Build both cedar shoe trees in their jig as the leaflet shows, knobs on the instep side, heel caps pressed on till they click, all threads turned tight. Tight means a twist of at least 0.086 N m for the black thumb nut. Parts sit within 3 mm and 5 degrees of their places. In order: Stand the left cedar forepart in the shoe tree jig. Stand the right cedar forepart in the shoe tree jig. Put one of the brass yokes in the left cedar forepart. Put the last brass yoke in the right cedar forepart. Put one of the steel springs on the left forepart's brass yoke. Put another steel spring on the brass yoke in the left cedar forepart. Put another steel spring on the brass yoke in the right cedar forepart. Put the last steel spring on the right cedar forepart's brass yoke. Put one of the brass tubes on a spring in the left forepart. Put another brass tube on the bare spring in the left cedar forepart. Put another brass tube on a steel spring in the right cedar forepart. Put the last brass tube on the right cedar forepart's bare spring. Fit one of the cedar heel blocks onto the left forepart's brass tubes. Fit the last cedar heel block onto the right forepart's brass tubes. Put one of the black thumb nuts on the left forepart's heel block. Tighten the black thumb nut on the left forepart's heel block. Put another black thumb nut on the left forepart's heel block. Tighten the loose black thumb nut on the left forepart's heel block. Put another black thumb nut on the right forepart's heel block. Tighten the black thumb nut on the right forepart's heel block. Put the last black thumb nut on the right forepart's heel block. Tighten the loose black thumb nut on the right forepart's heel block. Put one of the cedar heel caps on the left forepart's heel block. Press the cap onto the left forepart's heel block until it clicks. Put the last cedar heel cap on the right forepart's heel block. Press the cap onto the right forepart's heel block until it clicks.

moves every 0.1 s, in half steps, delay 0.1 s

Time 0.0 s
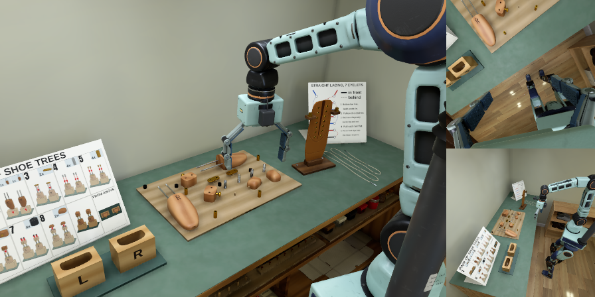C527 R524619459500600501595499532138e582525397

hold
B504499505
B515495517
B529491533
B542488548
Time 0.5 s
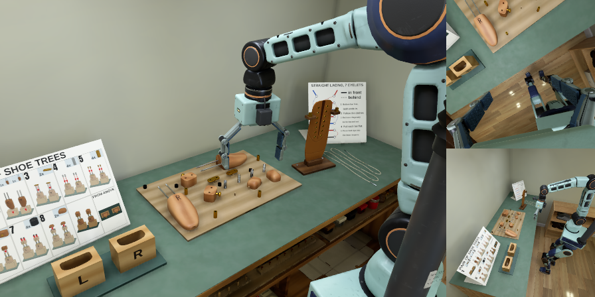C527 R520619461500600501593499537138e581525403

B551486557
B555485562
B555485562
B548486556
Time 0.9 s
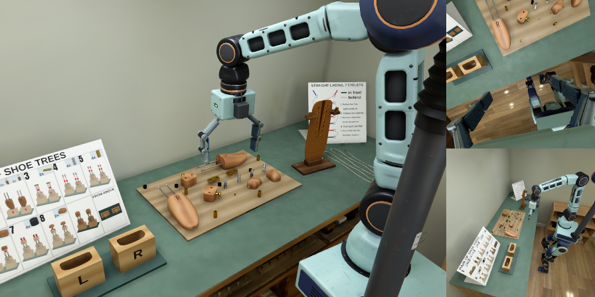C527 R504619471500600501585499553138e575525424

B540489546
B528492533
B513496515
hold
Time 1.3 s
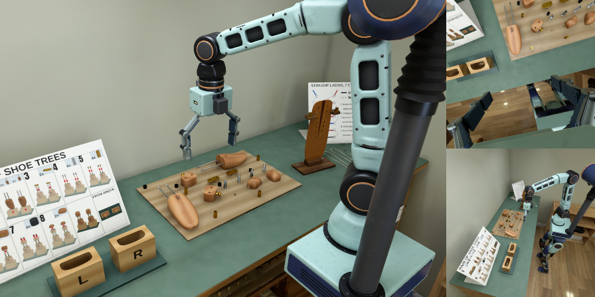C527 R494620474501600501579499562138e570525434

hold
hold
hold
hold
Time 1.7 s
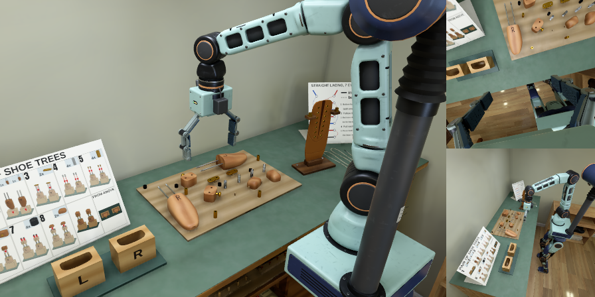C527 R494619473500600501579499562138e569525434

hold
E496500
E477500
E451500
E432500
E434500
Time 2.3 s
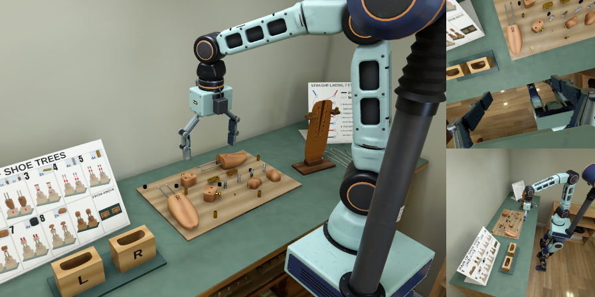C527 R494619473500600501579499562138e569525435

E456500
hold
hold
hold
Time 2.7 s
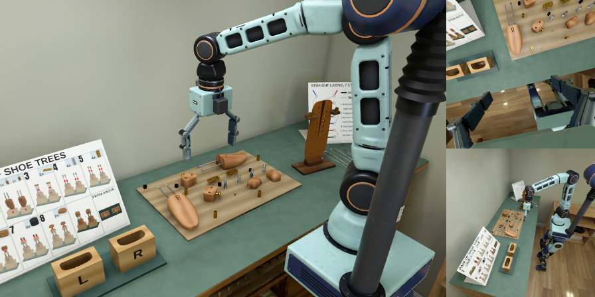C527 R494619473500600501579499562138e569525435

hold
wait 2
R502504511500500500460
R504510525500498500460
R506520549498496499461
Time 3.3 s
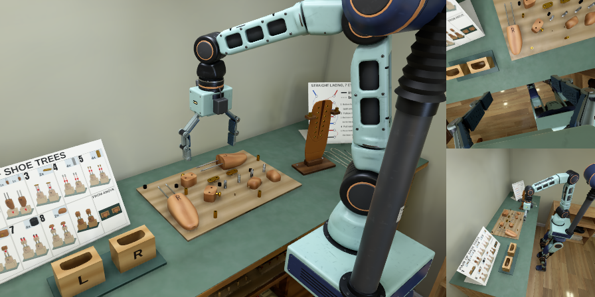C527 R494620475500600501578499562131e569525435

R508528570498492496500
R511538593496484495500
R515544608494474491500
R518546617494462488500
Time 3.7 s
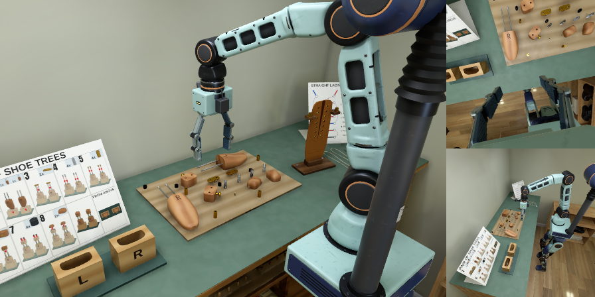C527 R496625489503600499574499567096e562527441

R516546616495454484500
R518548617494450481500
R517550619495448479500
R516550616499448477500
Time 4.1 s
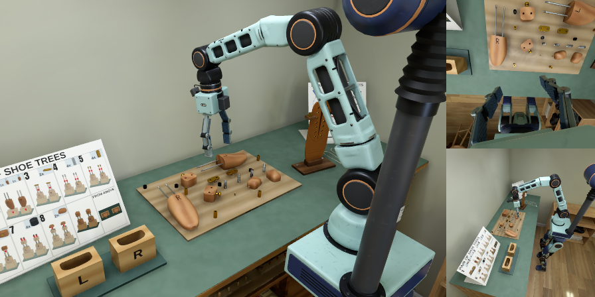C527 R501637518519598496543496590096e544541464

R518550617502446477500
R517550619504444478500
R517550619507446480500
R517550619511446481500
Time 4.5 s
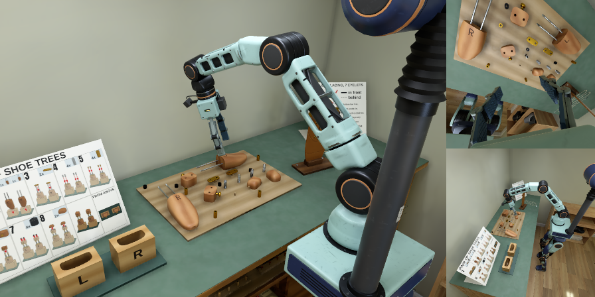C527 R505648544535593506503493600096e535558478

R516550621514446481500
R514550619514446481500
R512552618515450483500
R512554615514458488500
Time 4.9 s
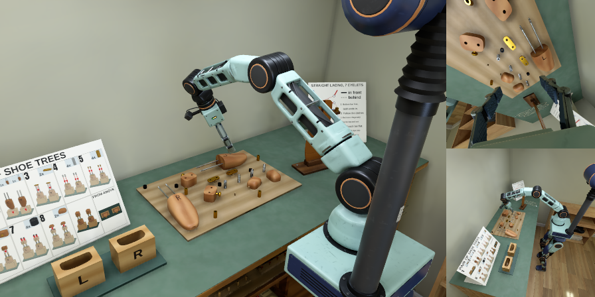C527 R509660570542586528463488592096e531571487

R512552608513468492500
R510548594511480495500
R506542576508488499500
R503534550
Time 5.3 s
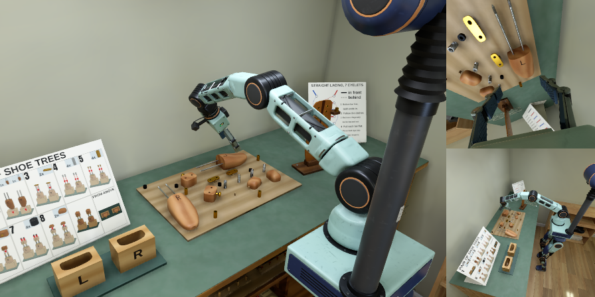C527 R512671592541582541444486582096e531587495

R500524527
R497510510
R496502502502498501500
hold
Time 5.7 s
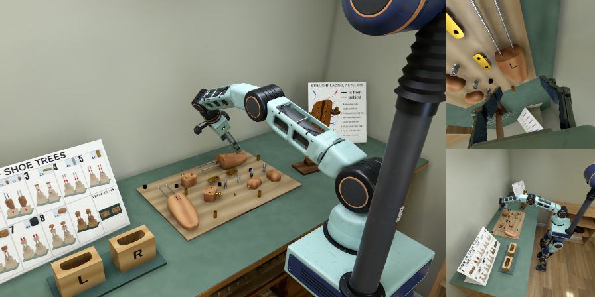C527 R512675597540581543443485581096e532592497

hold
hold
hold
R499508502
R499520502
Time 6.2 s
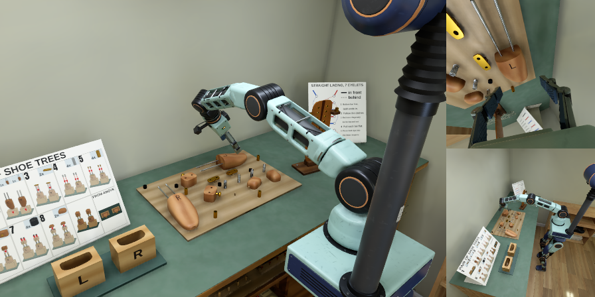C527 R512675597539581544443484580096e532592497

R499540502497498498500
R499556502495496496500
R499564502497496498500
R500562500
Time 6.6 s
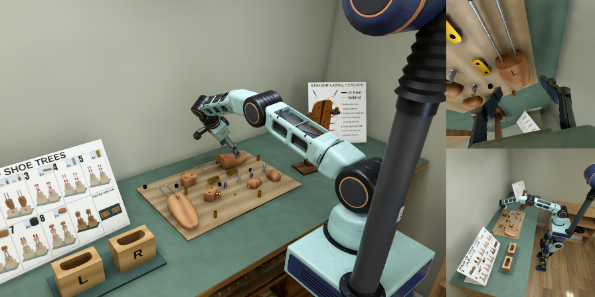C527 R512685597540581542441487580096e531602499

R502546501
R500528500
R500512500
hold
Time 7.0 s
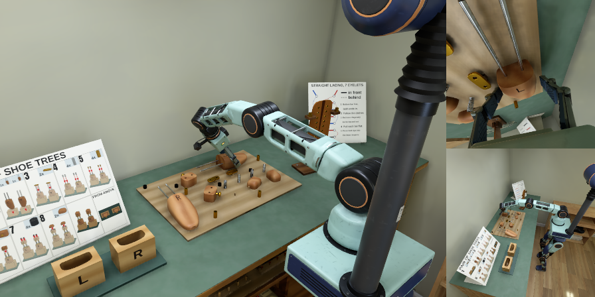C527 R512694597540581543441487579096e531606499

hold
hold
R500500500500500500460
R500500500500500500460
R500500500500500500460
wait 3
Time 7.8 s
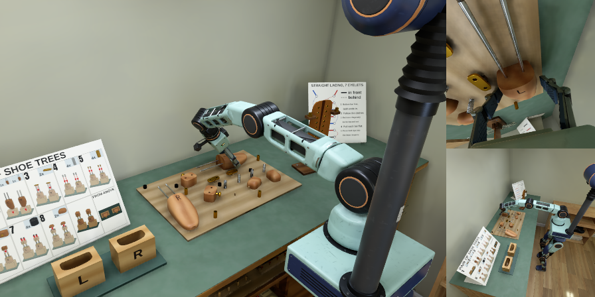C527 R512694597540581543441487579095e531606499

R500500500500500500460
R499500502500500500460
R499500502500500500490
R500500500500500500490
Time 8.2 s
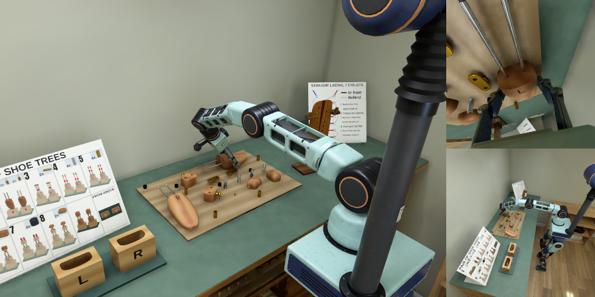C527 R512694597540581543441487579079e531607499

R500500500500500500490
hold
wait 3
R500488500
R500472500
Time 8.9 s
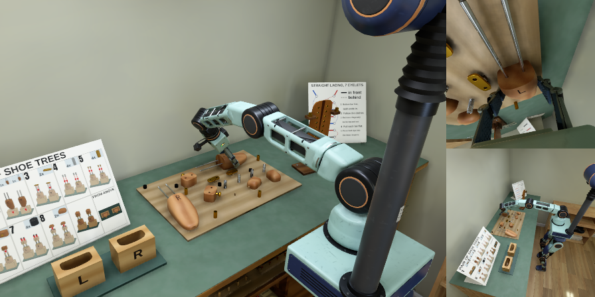C527 R512694597540581543441487579079e531607499

R500446500
R498426496
R489422482
R478428462497504500500
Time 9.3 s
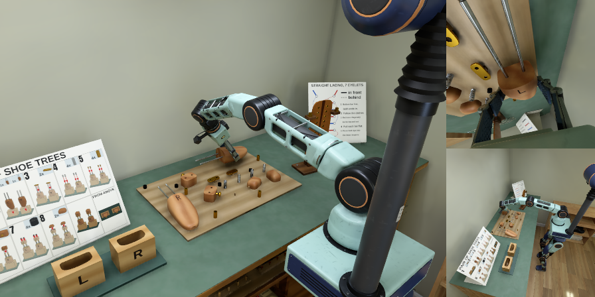C527 R511684597539581543440487579079e531598498

R461444434495508504500
R447456409492512507500
R440466396491516513500
R436472391487522518500
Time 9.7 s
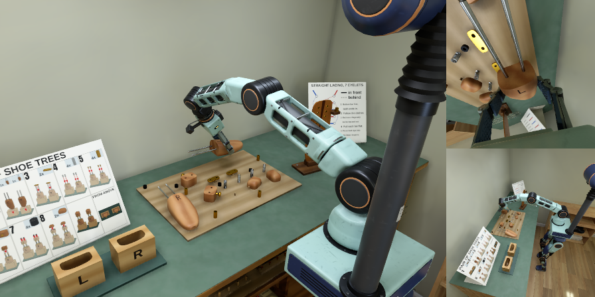C527 R502670581538585537446487583079e528580489

R439476391483528523500
R436476388483532527500
R436474388485536531500
R433476389485538534500
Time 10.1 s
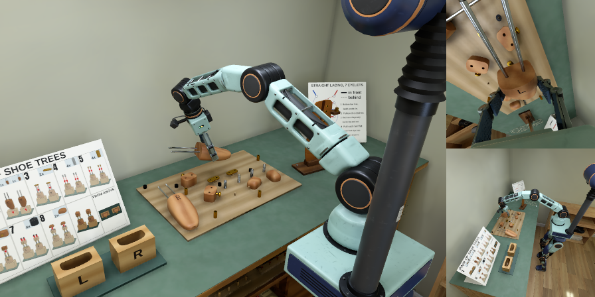C527 R488665557527594521467488594079e529569482

R433476389487538538500
R434478390490538537500
R433478389493540540500
R433478392497538538500
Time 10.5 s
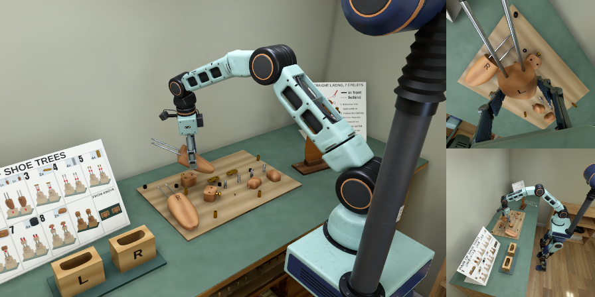C527 R474660533504599509499491600079e535554473

R433478392500538537500
R434480390502538538500
R436482391506538536500
R436482394508538536500
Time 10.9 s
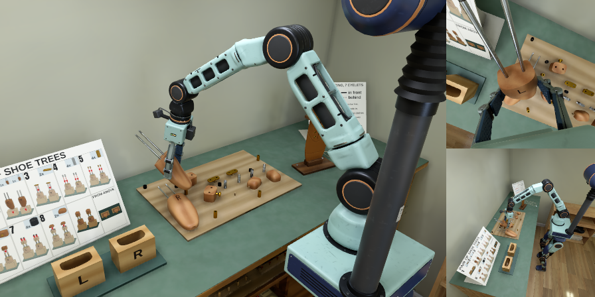C527 R461656512481597512526493596079e539544462

R440484399511536533500
R444486407513532529500e487484403
R450490416512530524500e481496404
R456494425512526521500e474506397
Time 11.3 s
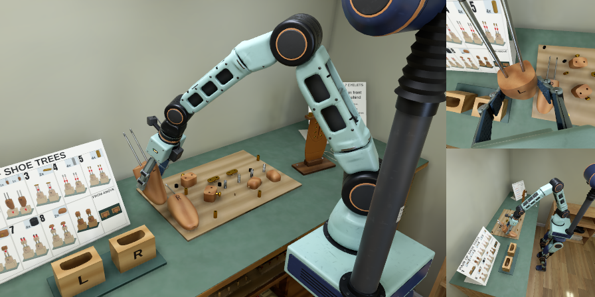C527 R446653487461587530554496584079e537538436

R459494430513524519500e471516384
R459494430513526519500e469528373
R456494425516526519500e471542367
R450494419519528521500e474558359
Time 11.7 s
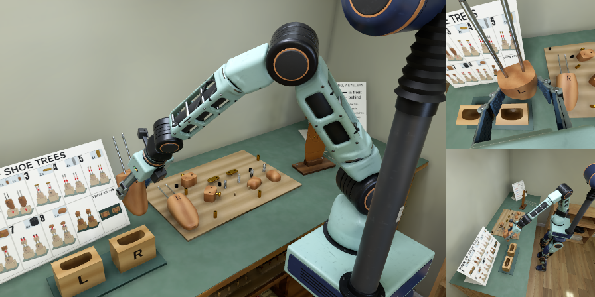C527 R437651472455577545570498572079e530543410

R445494410520526520500e476572363
R437494397520524517500e476582381
R435498393518522513500e475584409
R438504392515516511500e473580435
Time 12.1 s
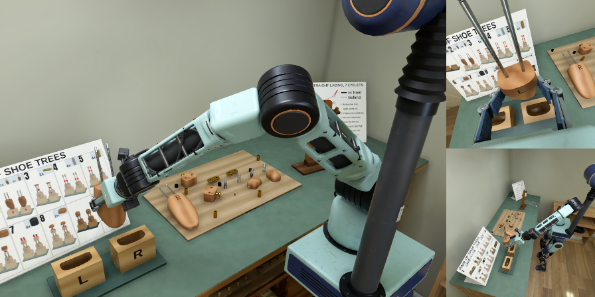C527 R424650451456564564582499557079e525560386

R445508405508510509500e475566459
R455508422504504505500e478552476
R467506446
R479504467
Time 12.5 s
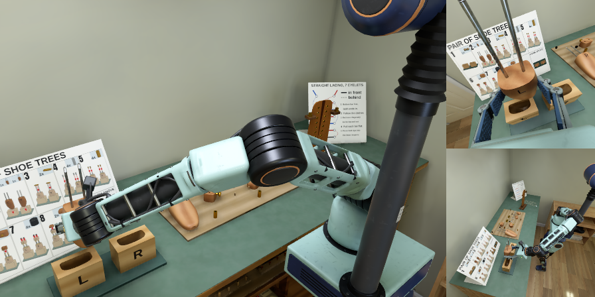C527 R413651431459557571586500551079e520572380

R491502486
R498500496
hold
hold
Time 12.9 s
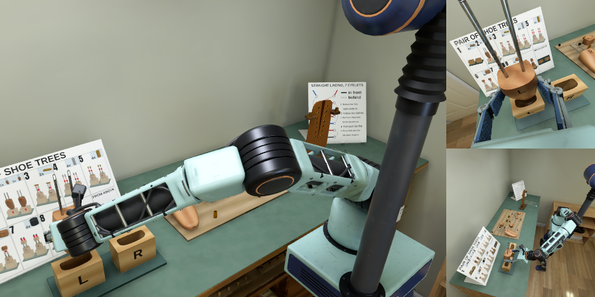C527 R411652428458558570586500551079e519573380

hold
R499508494502498501500
R500520490503498502500
R498540493503498502500
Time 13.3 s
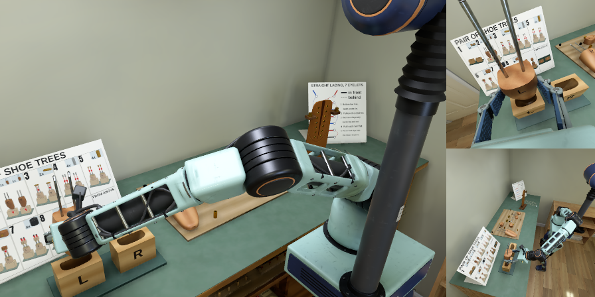C527 R411653428457557570585500552079e519573379

R497556500503500502500
R495566506
R495564506
R496550505
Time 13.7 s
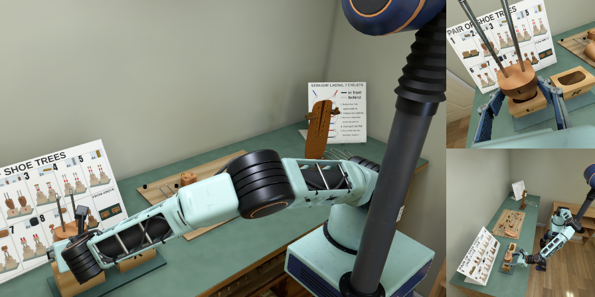C527 R410667428456555571585500552079e516584376

R498532503
R499516504
R500504503500498500500
R500500503
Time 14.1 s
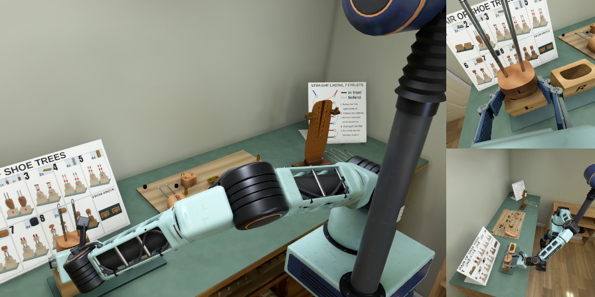C527 R410672428456556571585500552079e515587376

hold
hold
R499504504
R499508504
R498510503
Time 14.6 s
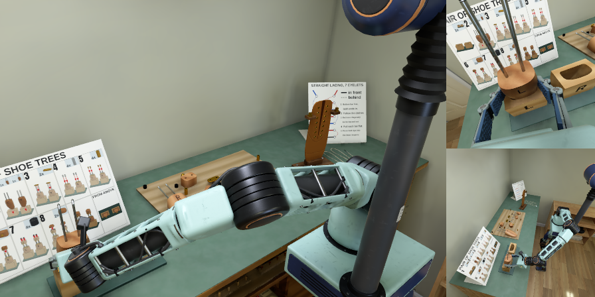C527 R410673428456556571585500553079e515587376

R498512503
R499512504
R499512504
R500500500500500500500
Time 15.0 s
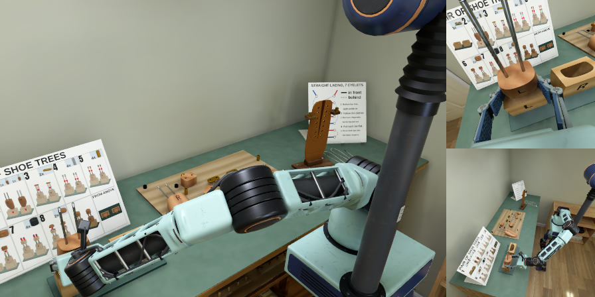C527 R410674428456555571585500552079e515589375

R499500502
hold
hold
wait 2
R499500502500498500521
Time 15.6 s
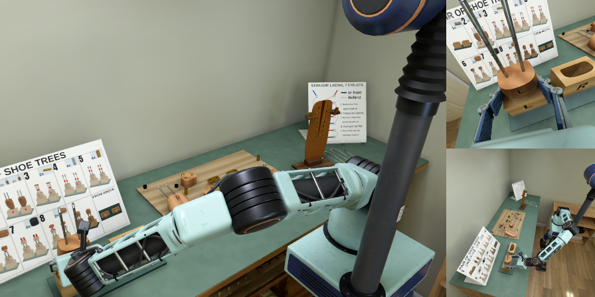C527 R410674428457555571585500552079e515589375

R499500504
hold
hold
hold
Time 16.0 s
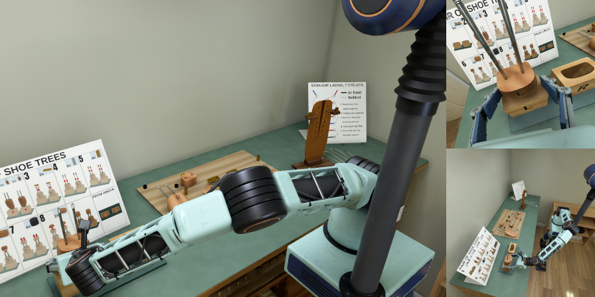C527 R410674429456555571585500553100e515589376

hold
hold
R505494489
R514484478
R525468459
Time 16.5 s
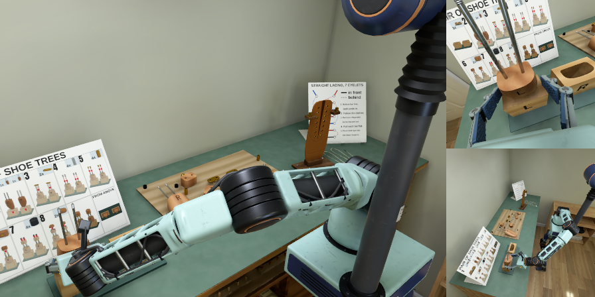C527 R410674428456555571585500553100e515588375

R536456444
R544446433
R550442435
R556448461
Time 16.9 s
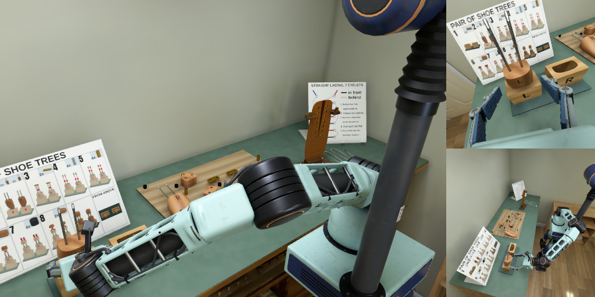C527 R419663414455555570585501553100e526577368

R557462500
R556480546495502496500
R555496580487500491500
R554506606476500482500
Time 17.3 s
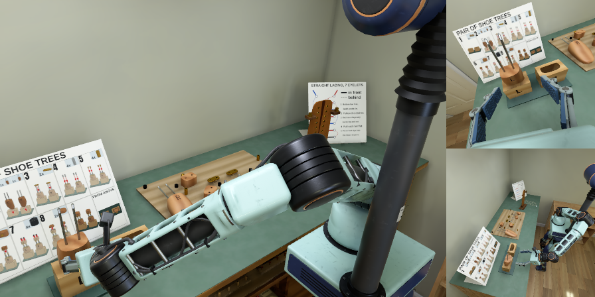C527 R431656418456558569585501553100e535564370

R550514614463500476500
R546518610456500472500e477412649
R542516602452500470500e479434653
R539512598452498470500e478456655
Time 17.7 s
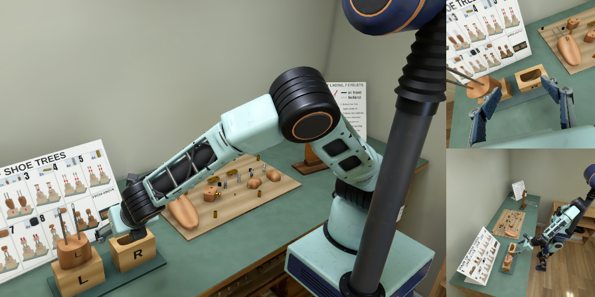C527 R442660442469581549585500553100e531546399

R538512597452498470500e478478645
R538514600451498469500e469502634
R539518598449498468500e461524630
R540518601449498468500e457544637
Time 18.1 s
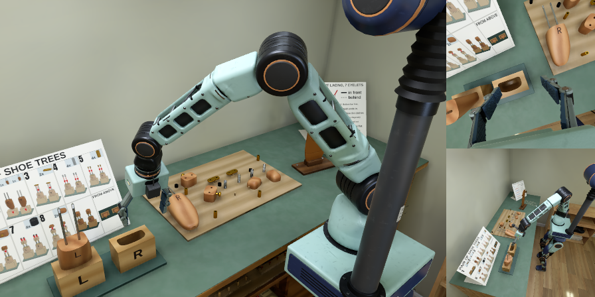C527 R451663464490598517584499555100e524546428

R544520609446498468500e451574648
R546522613445498467500
R544524612451498469500
R542528608460498473500
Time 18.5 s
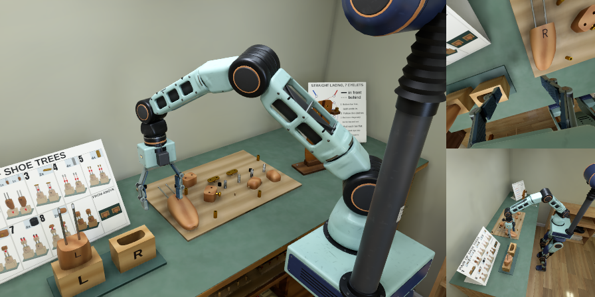C527 R461667488514597479583500556100e515567460

R539530593473498483500
R537532582484498488500
R526530556493500492500
R514528532
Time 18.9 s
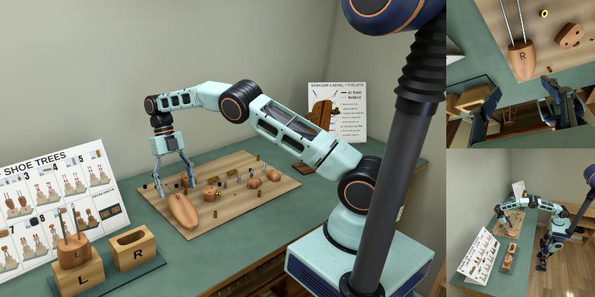C527 R469673507526589462582500557100e514590479

R505516514
hold
R502502501
R500502500
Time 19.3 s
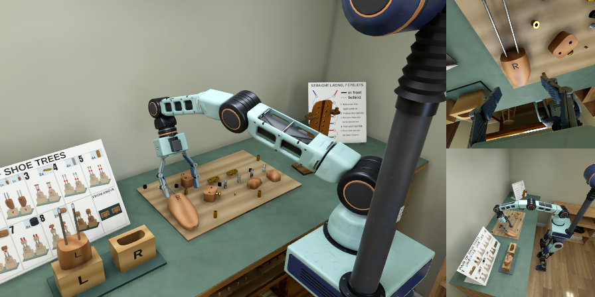C527 R470676510527588461582500557100e514593480

hold
hold
R500510500
R498522499
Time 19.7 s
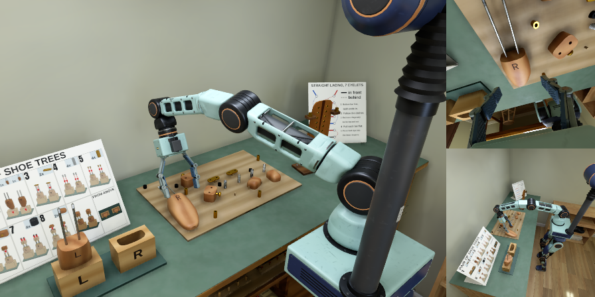C527 R470676510527588462582500557100e514592480

R498540499
R497554500499498502500
R497562500
R497560500500500500500
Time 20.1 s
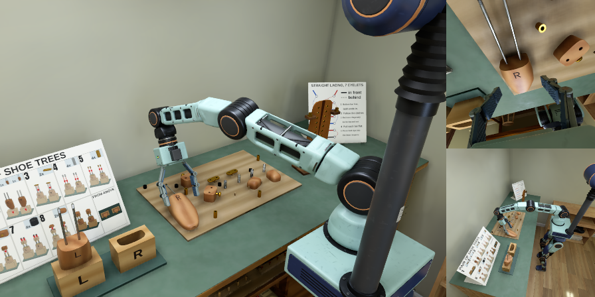C527 R470688510527588461582500558100e513600481

R500546500
R500528500
hold
R500502500
